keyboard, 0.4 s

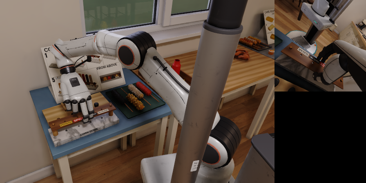R -215 663 777, -1 100 -1, 54 0 -84, 51, tips 22 31 177, 34 103 178, 8 103 178, -14 61 80, -31 59 72. Base. Camera 749, 2 56 83, 100 -4 0

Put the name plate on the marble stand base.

> f3 x15 thumb -1 -5 1 index 1 3 1 middle 0 3 1
